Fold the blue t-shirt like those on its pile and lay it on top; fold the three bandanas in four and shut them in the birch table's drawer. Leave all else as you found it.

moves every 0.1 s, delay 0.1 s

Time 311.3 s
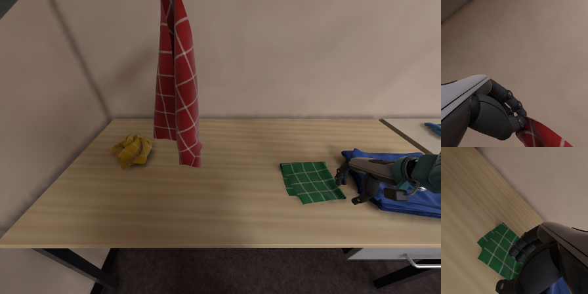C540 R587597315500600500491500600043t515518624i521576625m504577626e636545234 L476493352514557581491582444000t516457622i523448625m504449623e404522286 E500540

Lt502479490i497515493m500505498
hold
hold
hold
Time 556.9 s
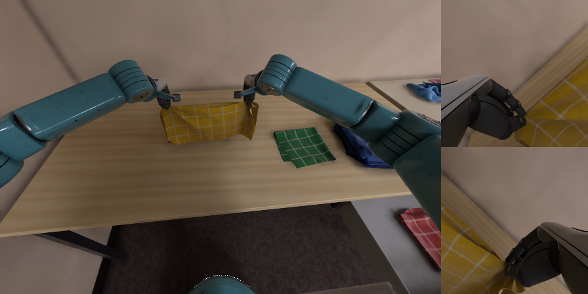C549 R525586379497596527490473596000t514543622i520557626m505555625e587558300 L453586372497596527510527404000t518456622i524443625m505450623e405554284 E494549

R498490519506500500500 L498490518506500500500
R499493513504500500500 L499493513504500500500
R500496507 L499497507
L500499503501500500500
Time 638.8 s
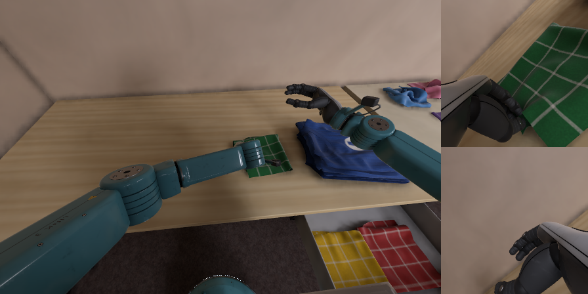C549 R554571360403500525525500597050t515514624i521579626m504579626e623574259 L521636343500600502512502401000t517459622i522445624m504446624e459577283 E494549

Li498516494
hold
Lm500506497
Lt501478490i498516493
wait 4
L500499500
L499495500
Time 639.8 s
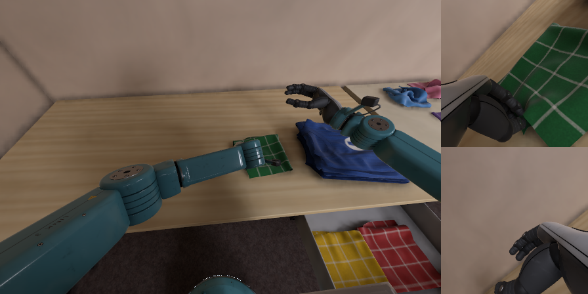C549 R554571360403500525525500597050t515514624i521579626m504579626e623574259 L521636343500600502512502401000t516459622i523446625m505447624e459577283 E494549

L498490500
L497487500m500506497
L495486500501501500500
L493487500502501501500
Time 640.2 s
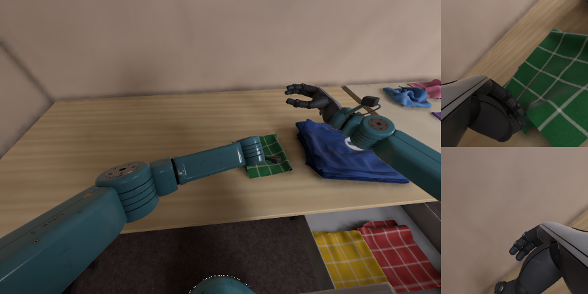C549 R554571360403500525525500597050t515514624i521579626m504579626e623574259 L520631343500600503511503401000t516458622i524446625m505447624e456576285 E494549

L492487500502501501500
L492487499502501500500e487491507
L492487500502501500500e486486509
L492487500502500500500e488488507
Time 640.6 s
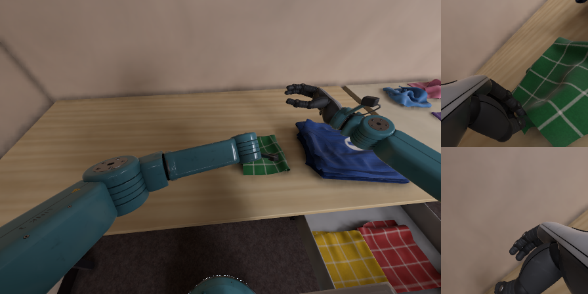C549 R554571360403500525525500597050t515514624i521579626m504579626e623574259 L516625343499600506510506401000t516458622i524446625m505447624e451573287 E494549

L493487499502500500500
L492487499503500501500
L492488500503500501500
L492488500503500500500
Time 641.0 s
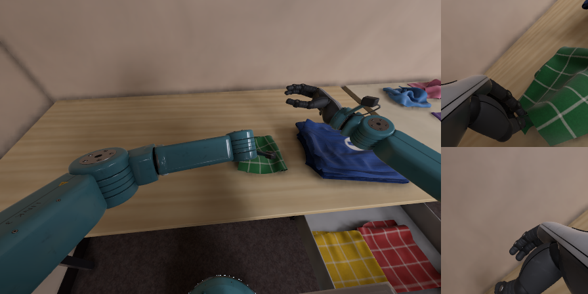C549 R554572360403500525525500597050t515514624i521579626m504579626e623574259 L512619343499599511510511401000t516458622i524446625m505447624e446571289 E494549

L492487500503500500500
L492487500503500501500
L492487500503500501500
L493488499
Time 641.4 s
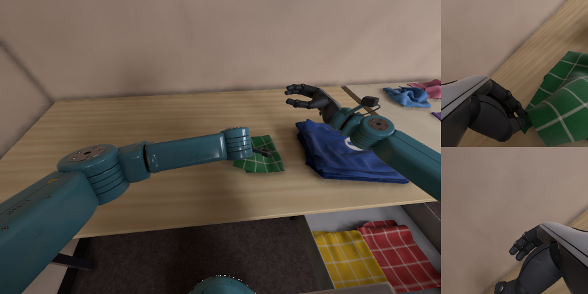C549 R554572360403500525525500597050t515514624i521579626m504579626e623574259 L510614343498599515510515402000t516458622i524446625m505447624e442569289 E494549

L494490499502500500500
L496493500
L498496500501500500500
hold
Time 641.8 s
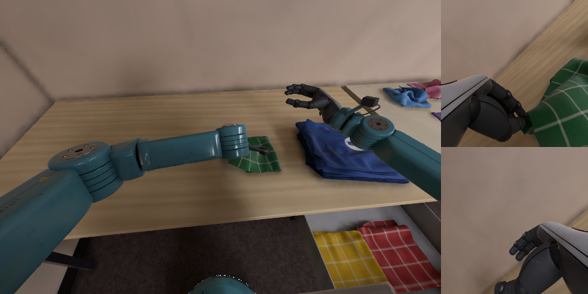C549 R554572360403500525525500597050t515514624i521579626m504579626e623574259 L508611343498599517510517402000t516458622i524446625m505447624e440568290 E494549

hold
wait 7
L497493501502500500500
L494484501504500500500e493491504
L490474502506500501500e489486505
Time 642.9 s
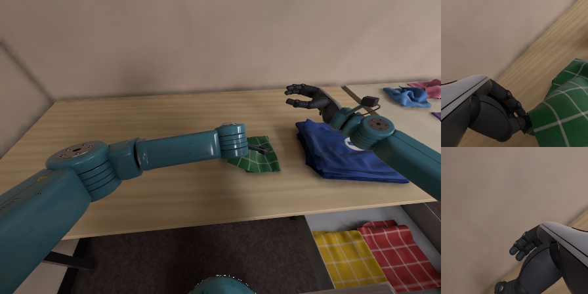C549 R554571360403500525525500597050t515514624i521579626m504579626e623574259 L506607343498598521509521403000t516458622i524446625m505447624e438567290 E494549

L488468502507500501500e487485504
L486464503507500501500e486485503
L486464502508500501500e486485503
L486464502508500501500e487484503
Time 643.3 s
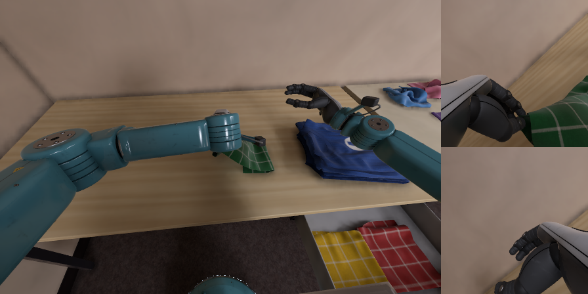C549 R554572360403500525525500597050t515514624i521579626m504579626e623574259 L500592344497595532509532406000t516458622i524446625m505447624e432561292 E494549

L487464503508500501500e487484502
L487464503507500501500e488483502
L487465503507500501500e488483501
L487465503507499501500e489483501
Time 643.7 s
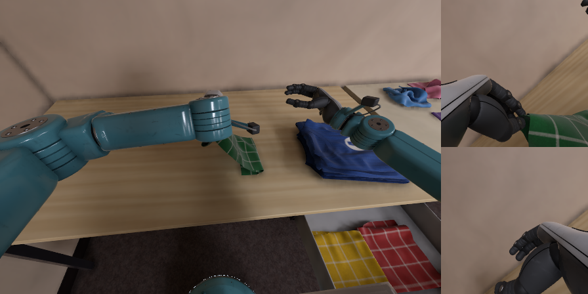C549 R554571360403500525525500597050t515514624i521579626m504579626e623574259 L495578346496591541508541409000t516458622i524446625m505447624e427554293 E494549

L487464504507499501500
L487464503507500501500
L486464503508500501500
L487464503508500500500
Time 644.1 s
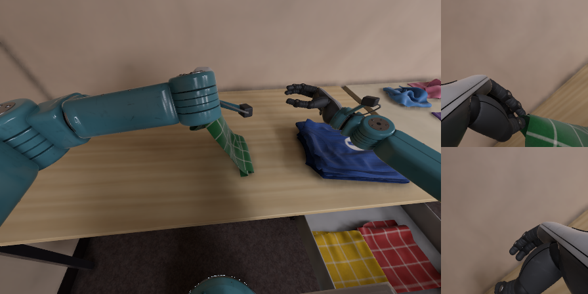C549 R554571360403500525525500597050t515514624i521579626m504579626e623574259 L490563347495586550508551414000t516458622i524446625m505447624e422547292 E494549

L487464504507500500500e489482498
L487464504507500501500e489480497
L487464503507500501500e490482497
L487464503508500501500e489484496
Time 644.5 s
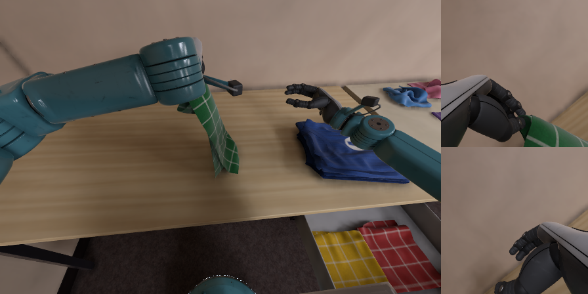C549 R554571360403500525525500597050t515514624i521579626m504579626e623574259 L484546350494580560508560421000t516458622i524446625m505447624e418540291 E494549

L487465504507500501500
L487464504507500501500
L486464504507500500500
L486464504506500500500
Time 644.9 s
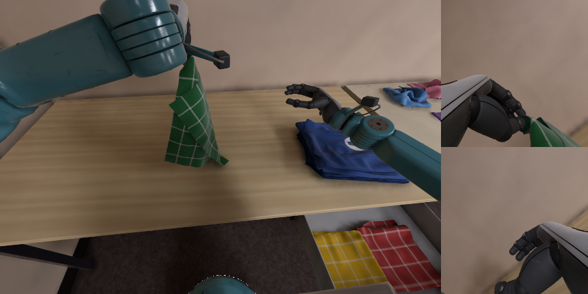C549 R554572360403500525525500597050t515514624i521579626m504579626e623574259 L479532351494574567507567426000t516458622i524446625m505447624e414534289 E494549

L486465505506500500500e491483494
L487465505506500501500
L487464505506500501500
L486464505505500500500
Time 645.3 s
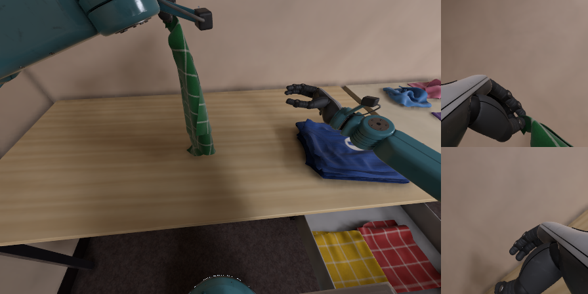C549 R554571360403500525525500597050t515514624i521579626m504579626e623574259 L473517354493568573506573432000t516458622i524446625m505447624e410527287 E494549

L486465505505500500500
L486464506506500500500
L487465506506500501500e496485494
L487465505506500501500e494485493
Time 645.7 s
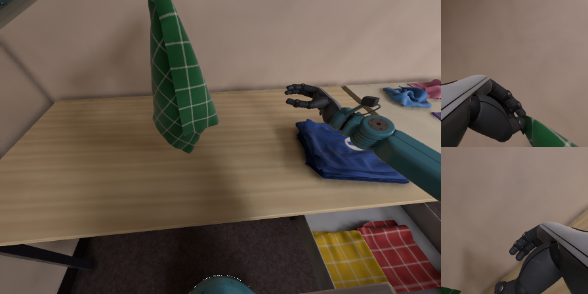C549 R554572360403500525525500597050t515514624i521579626m504579626e623574259 L467502356493563578506578438000t516458622i524447625m505448624e408522285 E494549

L487466504505500500500
L489472504504500500500
L492479503503500500500
L495489502
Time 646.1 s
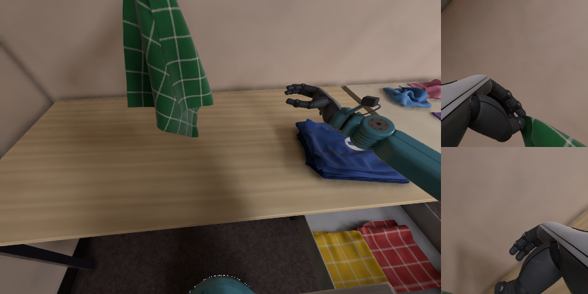C549 R554571360403500525525500597050t515514624i521579626m504579626e623574259 L462489358492558581506582442000t516458622i524447625m505448624e407518283 E494549

L498496501501500500500
hold
hold
hold
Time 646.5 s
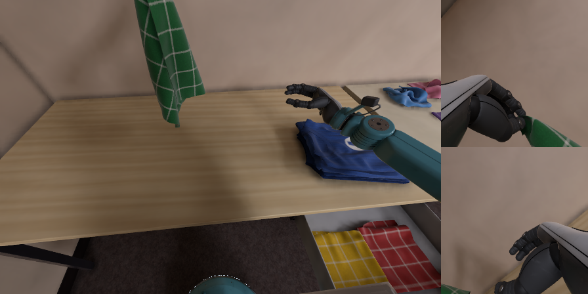C549 R554571360403500525525500597050t515514624i521579626m504579626e623574259 L462489358492557582506582443000t516458622i524447625m505448624e407518283 E494549

hold
hold
hold
hold
